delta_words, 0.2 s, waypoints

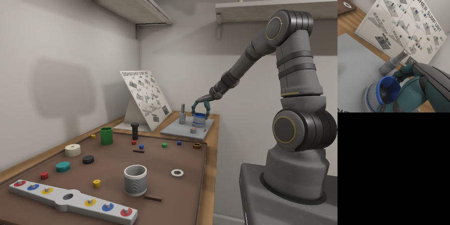R 156 217 869, -8 100 5, -78 -10 62, 53, tips 13 6 104, 20 72 106, 5 71 105. Base. Camera 283, 1 23 97, 100 -3 0

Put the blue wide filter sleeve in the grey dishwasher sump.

R down 4 near 1 tipnear 1 tipright 1 close 15t501511500i499495500m500494499 B500500500
